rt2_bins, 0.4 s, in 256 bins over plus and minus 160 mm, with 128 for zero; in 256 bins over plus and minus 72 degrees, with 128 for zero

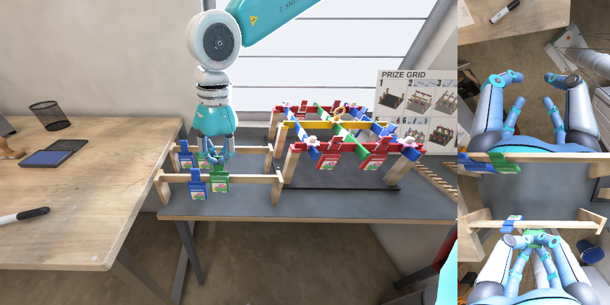R 399 -172 909, -1 1 -100, -98 -22 1, 7, tips 0 -10 122, 9 0 123, 0 11 122, -10 0 123. L 366 283 1082, 0 0 -100, 6 -100 0, 48, tips 0 31 123, 31 0 123, 0 -31 123, -31 0 123. Base. Head -32 38. Camera 150 -46 1142, 67 -42 -62, -53 -85 0

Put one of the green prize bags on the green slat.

0 121 124 199 128 128 132 255 128 128 128 128 128 128 128 128 128 128 128 128 128 128 128 128 128 128 158 128 128 128 128 128 128 128 128 128 128 128 128 128 128 128 128 128
